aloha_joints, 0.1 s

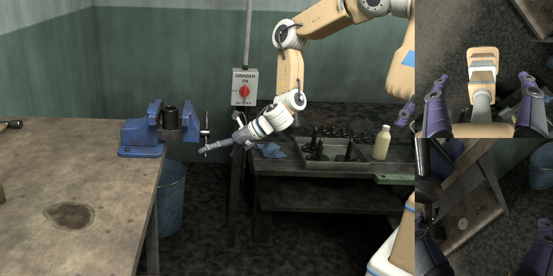R joints 161 115 128 98 46 -56 -144, 231 -610 863, 44 -63 -64, -88 -16 -44, 126, tips 0 -101 127, 0 102 129. L joints 121 -14 -98 93 -72 29 -70, 283 -25 1159, 0 0 -100, 0 -100 0, 126, tips 0 75 146, 0 -74 147. Torso joints 645. Camera 957 82 1400, -64 -64 -43, -72 70 3
[2.116, -0.237, -1.717, 1.631, -1.251, 0.507, -1.230, 1.00, 0.000, 0.075, 0.146, 0.000, -0.074, 0.147, 2.815, 2.015, 2.238, 1.705, 0.799, -0.982, -2.511, 1.00, 0.000, -0.101, 0.127, 0.000, 0.102, 0.129, 0.645]

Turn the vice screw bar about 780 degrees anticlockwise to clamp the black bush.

[2.116, -0.239, -1.716, 1.630, -1.252, 0.508, -1.229, 1.00, 0.000, 0.075, 0.146, 0.000, -0.074, 0.147, 2.788, 2.042, 2.228, 1.568, 0.734, -0.876, -2.411, 1.00, 0.000, -0.104, 0.123, 0.000, 0.102, 0.129, 0.645]
